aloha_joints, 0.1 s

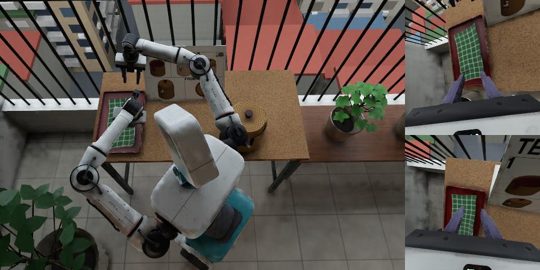R joints 112 30 -109 53 -68 84 -106, 640 -259 191, 17 12 -98, -78 -59 -21, 49. L joints 114 0 -96 85 -90 84 -151, 499 -69 191, 41 1 -91, -75 -57 -34, 50. Torso joints 269. Base. Camera -138 215 1335, 26 -35 -90, -81 -59 -1
[1.986, 0.008, -1.679, 1.481, -1.571, 1.469, -2.632, 0.39, 1.946, 0.522, -1.895, 0.924, -1.180, 1.459, -1.850, 0.39, 0.269, 0.000, 0.000, 0.000]

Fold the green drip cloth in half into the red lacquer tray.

[1.993, 0.006, -1.672, 1.478, -1.565, 1.476, -2.635, 0.39, 1.953, 0.521, -1.893, 0.919, -1.179, 1.471, -1.853, 0.39, 0.269, 0.000, 0.000, 0.000]
